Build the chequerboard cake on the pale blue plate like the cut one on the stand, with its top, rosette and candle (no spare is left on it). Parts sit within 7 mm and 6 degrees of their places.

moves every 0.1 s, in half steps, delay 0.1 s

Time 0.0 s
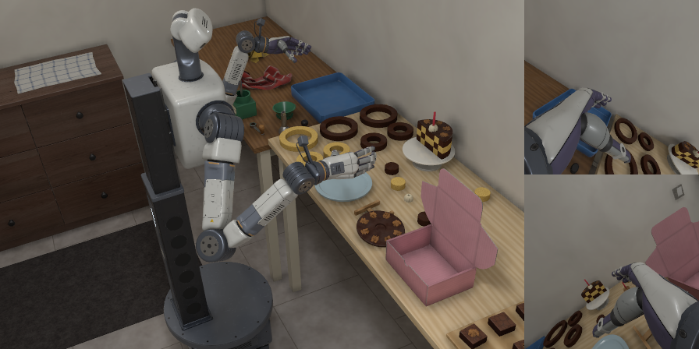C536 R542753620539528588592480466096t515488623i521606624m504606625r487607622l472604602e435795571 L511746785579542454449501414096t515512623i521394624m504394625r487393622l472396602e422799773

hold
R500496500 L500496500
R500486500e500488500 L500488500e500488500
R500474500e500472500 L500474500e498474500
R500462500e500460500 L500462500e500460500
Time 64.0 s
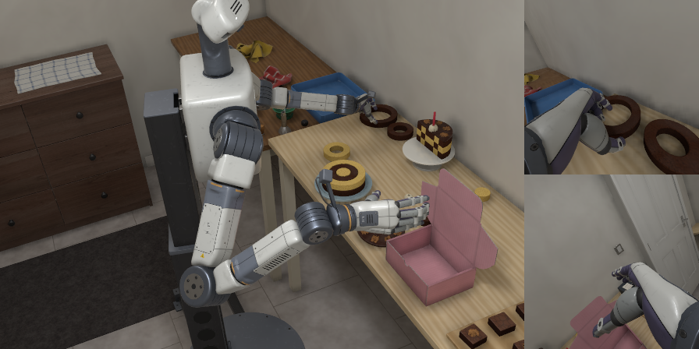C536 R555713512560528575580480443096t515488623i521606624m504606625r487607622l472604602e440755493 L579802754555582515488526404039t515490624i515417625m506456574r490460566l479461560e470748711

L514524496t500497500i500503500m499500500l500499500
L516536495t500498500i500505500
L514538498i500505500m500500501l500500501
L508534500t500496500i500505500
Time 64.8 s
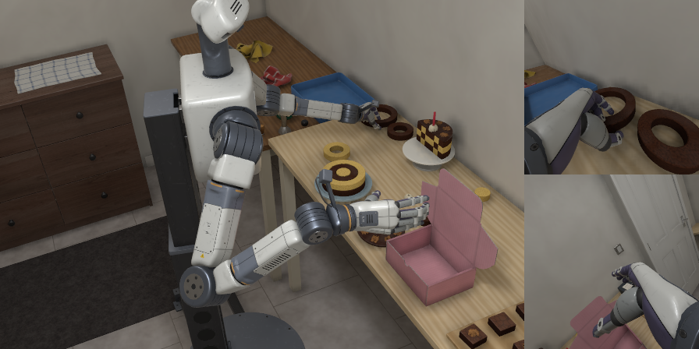C536 R555713511560528575580480443096t515488623i521606624m504606625r487607622l472604602e440755493 L583811753556582515487526404023t516480624i515428626m506456574r490460566l479461560e477751705

Lt499496500m500500497l501500497
Lt499500500i500497500m500500502r500500502l500500501
Lt498501500m500500502r500500502
Lt499496500i500503500m500500502r500500502l500500502
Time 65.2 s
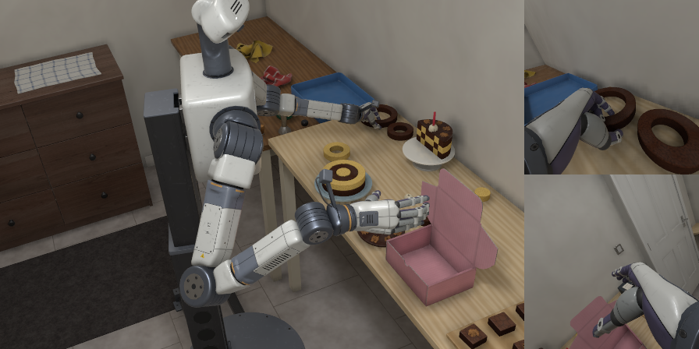C536 R555713512560528575580480443096t515488623i521606624m504606625r487607622l472604602e440755493 L583811753556582515487526404019t516477624i515430625m506457573r491460565l479461559e477751705

Li500503500m500500501
hold
Lt500496500i500503500
hold
Lt500497500i500503500
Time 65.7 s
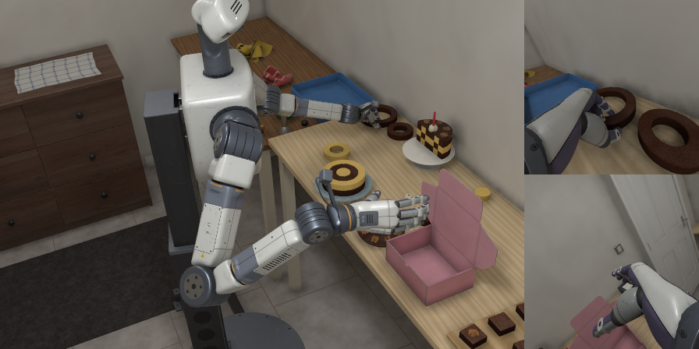C536 R555713512560528575580480443096t515488623i521606624m504606625r487607622l472604602e440755493 L583811753555582515488526404012t516472624i516433625m506457574r491460566l479461560e477751705

Lt499499500i499499500
Lt500497499i500503499m500500499
Lt500493498i501508498m500500497r499499498l500500498
Lt501490497i502511497r500500497l501500497
L500490500m500500497r500500497
L500474498t500490498m500500497r500500497l501499497
L494454488i501509498m500500497r500500497
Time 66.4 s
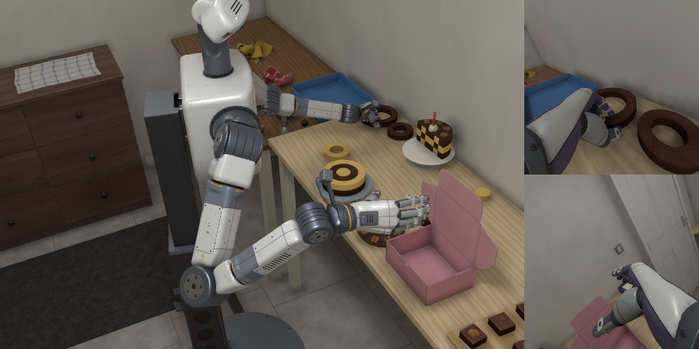C536 R555713512560528575580480443096t515488623i521606624m504606625r487607622l472604602e440755493 L583809753555582515488526404009t516469624i516435625m507457570r490460562l479461556e476750706

L485436471m500500497r500500497l500500498e459488531
L476430449500502500500m500500497r500500497l500500498
L468438431500504500500
L461450417500506500500i501510497m500500497r500499497l500499498
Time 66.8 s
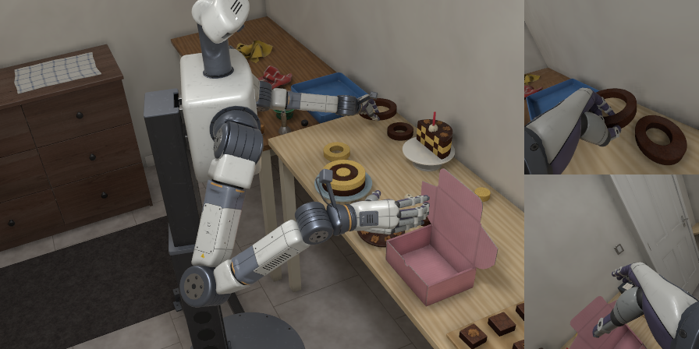C536 R555713512560528575580480443096t515488623i521606624m504606625r487607622l472604602e440755493 L579797745556582514487526404008t515468624i515435625m507456567r490460559l479460554e469749711

L459460411
L459470405500504500500e460504503
L457480405502506500500m500499498r499499499l500499499e466504499
L457484405502506500500e468508495
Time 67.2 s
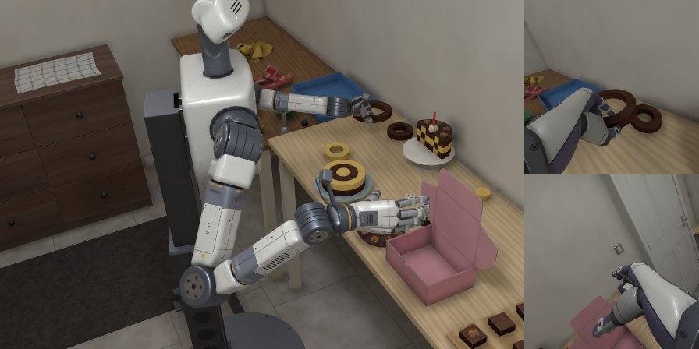C536 R555713512560528575580480443096t515488623i521606624m504606625r487607622l472604602e440755493 L569789724556582513483526405008t515468624i515435625m507456564r490459557l479459552e457749713

L457488405500506500500e472514489
L455492402500506500500r500498499e475518483
L455494404500506500500e477520479
L457496403500506500500e481522475
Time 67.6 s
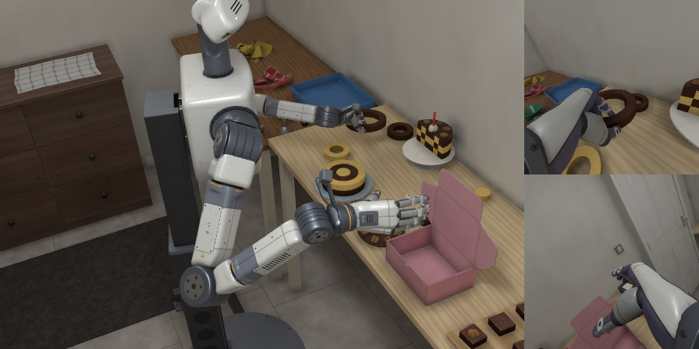C536 R555713512560528575580480443096t515488623i521606624m504606625r487607622l472604602e440755493 L560787704556582510479526406008t515468624i515435625m507455563r490457556l478458551e451753709

L457498403e485524471
L457500403500504500500e485526467
L457500403500506500500e485528465
L455502406500506500500e487530460
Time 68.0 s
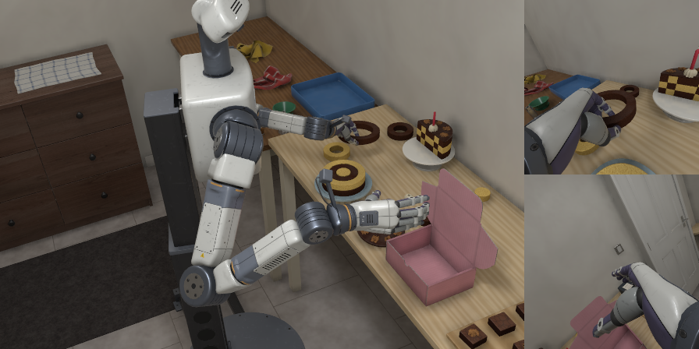C536 R555713512560528575580480443096t515488623i521606624m504606625r487607622l472604602e440754493 L552787686557582509477526406008t515468624i515435625m507455563r490457556l478458551e449757705

L455504406500504500500e488530456
L455506404500504500500i502511497e488530450
L457508403500504500500e490528448
L459510407500504500500
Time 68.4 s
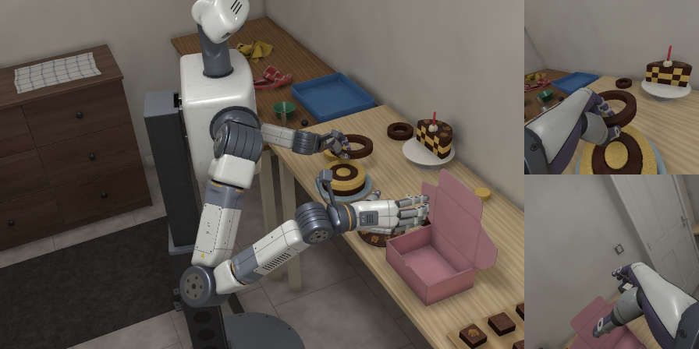C536 R555713512560528575580480443096t515488623i521606624m504606625r487607622l472604602e440755493 L542788666557582507474526407008t515468624i515436625m507455563r490457556l478458551e446763696

L459510409500504500500
L465510425
L474508445500502500500t500490497
L485506467
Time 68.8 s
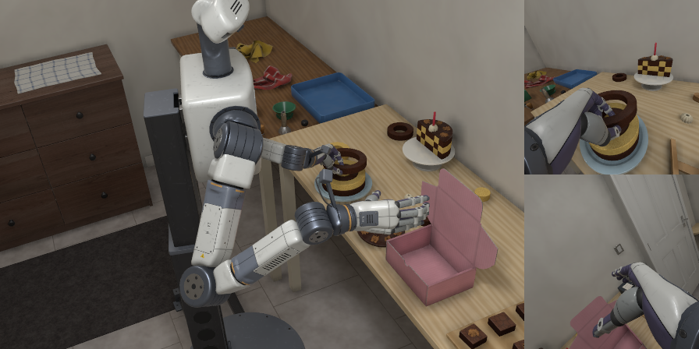C536 R555713512560528575580480443096t515488623i521606624m504606625r487607622l472604602e440755493 L534789649557582506472526408007t515468624i515436625m507455563r490457556l478458551e444768684

L494502486
hold
hold
L500508502e504498506
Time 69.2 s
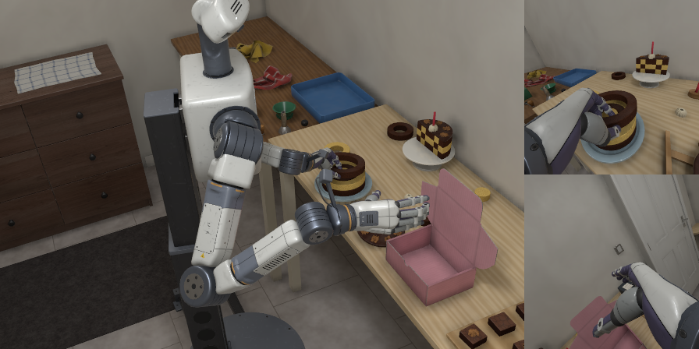C536 R555713512560528575580480443096t515488623i521606624m504606625r487607622l472604602e440755493 L533790646557582505471526408007t515468624i515436625m507455563r490457556l478458551e443769681

L500518502e502498508
L500524502
L500524502
L500524502
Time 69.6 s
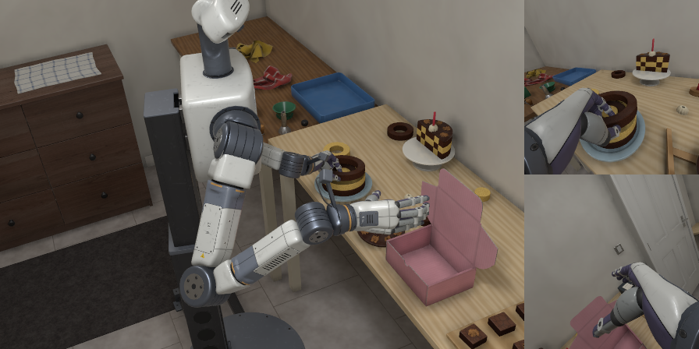C536 R555713512560528575580480443096t515488623i521606624m504606625r487607622l472604602e440755493 L533794646557582505471526408007t515468624i515436625m507455563r490457556l478458551e443769682

L500520500
L498512500
hold
L500502500
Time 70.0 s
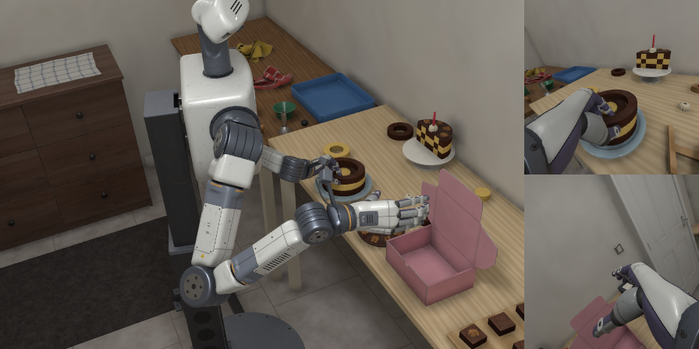C536 R555713512560528575580480443096t515488623i521606624m504606625r487607622l472604602e440755493 L533797647557582505472526408007t515467624i516437625m507455563r490457556l478458551e442769682

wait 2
L500500500t501496499i501505499
L500494500t500501500i500501500
L500480500t500502500i500498500
L502460504t500504500i500496500
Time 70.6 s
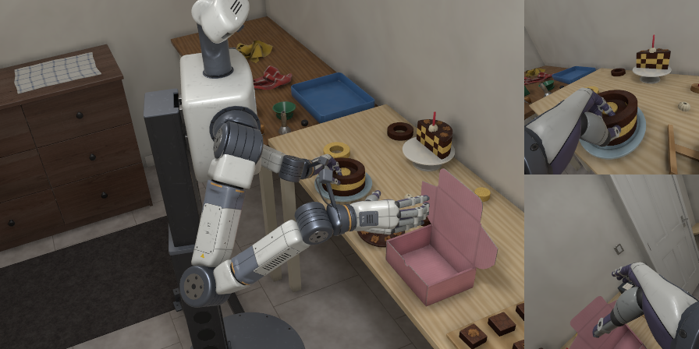C536 R555713512560528575580480443096t515488623i521606624m504606625r487607622l472604602e440755493 L533795647557582505471526408009t515469624i516435625m507455563r490457556l478458551e442769682

L501440522498498502500t500512500i500489500m500501503r500501502l500501502e509494518
L502428548496496502500t500525500i500476500m500501506r500504503l500501504e507486536
L501444578492494504500t500533500i500468500m500500506r500501505l500501503e496476556
L502468602490492504500t501529499i500474499m500500506r500501503l501502503e484464569
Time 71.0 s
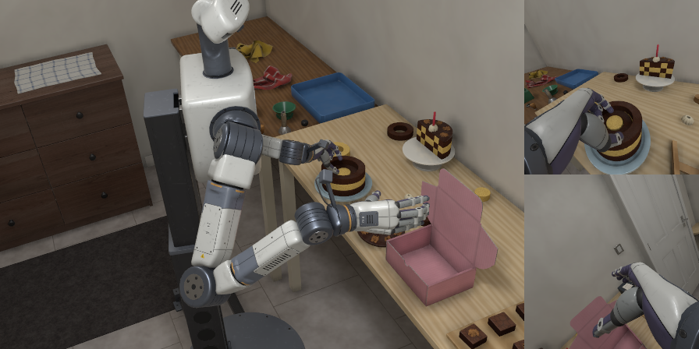C536 R555713511560528575580480443096t515488623i521606624m504606625r487607622l472604602e440755493 L533783656555583504473522406044t515493625i515411626m507456568r490460559l478460554e443766689

L502486614490490504500t500519498i500484498m500500505r500499505l501502503e475456577
L502498616488490506500m500500504l501501503e473450575
L502510612488490506500i500497499r500499503e470448569
L502520612488490506500r500500502l500500502e470446563
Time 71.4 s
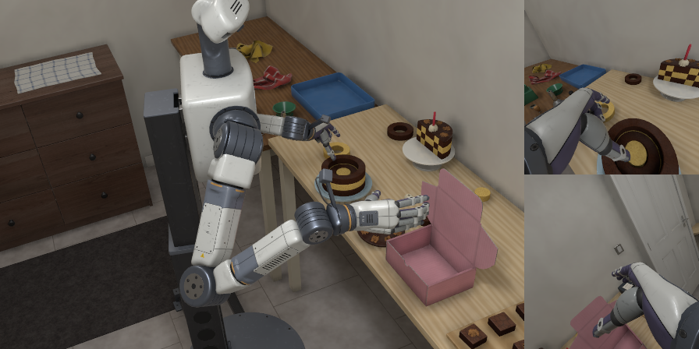C536 R555713512560528575580480443096t515488623i521606624m504606625r487607622l472604602e440755493 L533782679552586500479513403071t515511623i515395624m507456573r490459564l479461558e437756704

L502534608488490506500t500501500e472448553
L502546604488490506500m500500501l500500501e475452543
L499558592490490506500r500501501e481464529
L499566582492492504500e487476518
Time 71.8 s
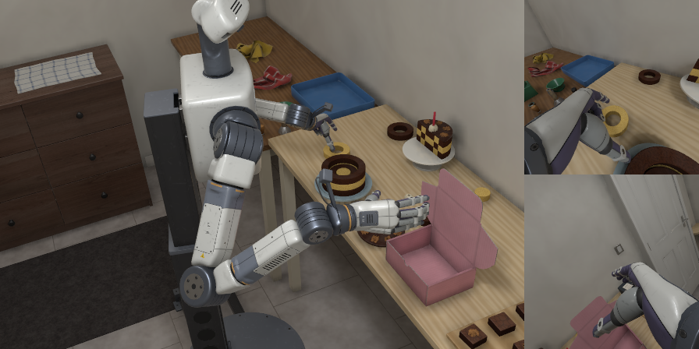C536 R555713512560528575580480443096t515488623i521606624m504606625r487607622l472604602e440755493 L534790698548588497484505401072t515512623i515395623m507456574r490459565l478461559e433748712

L500560558496496502500
L499548538498498502500
L501526518
hold
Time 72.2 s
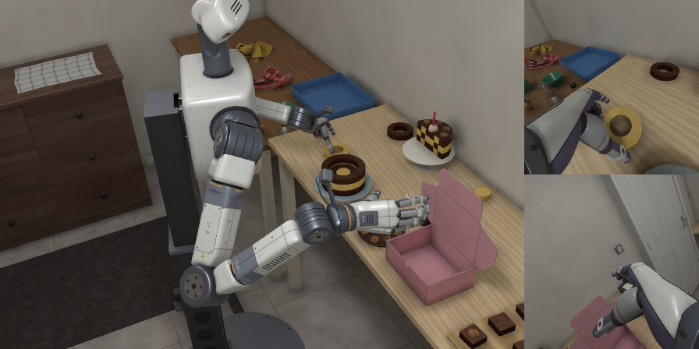C536 R555713512560528575580480443096t515488623i521606624m504606625r487607622l472604602e440755493 L534801710547588495487502401072t515512623i515395623m507456574r490460566l479461559e431745714

hold
hold
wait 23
L506506500
L512514498
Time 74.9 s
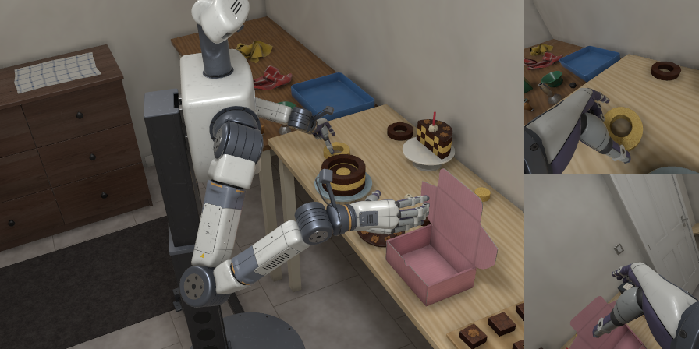C536 R555713512560528575580480443096t515488623i521606624m504606625r487607622l472604602e440755493 L534802710547588496487502401072t515512623i515395623m507456574r490460566l479461559e431745714

L514526498
L514534498
L510532500
L504524500
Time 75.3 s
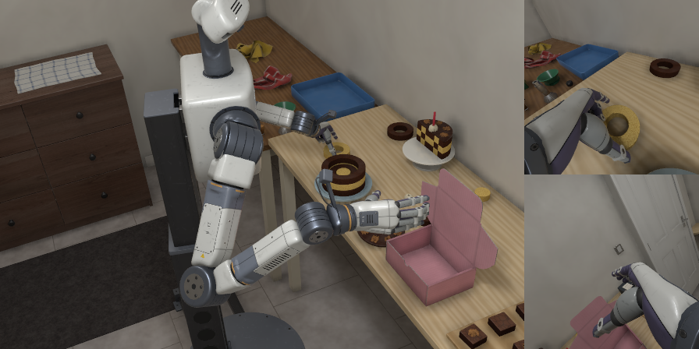C536 R555713512560528575580480443096t515488623i521606624m504606625r487607622l472604602e440755493 L536807709546588496487502401072t515512623i515395623m507456574r490460566l479461559e433749711

L500512500
hold
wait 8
Lt500498501i500502501
Lt500490502i500512502
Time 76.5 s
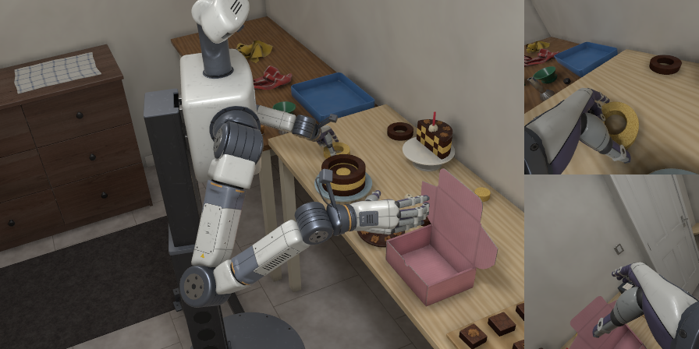C536 R555713512560528575580480443096t515488623i521606624m504606625r487607622l472604602e440755493 L537810709547588496487502401072t515512623i515395624m507456574r490460566l479461559e433750710

Li500511502
Lt500497501i499504501
L500502500t500493503i500506502m500500499
Lt500490503i500511503m500500497r500500497l501499498
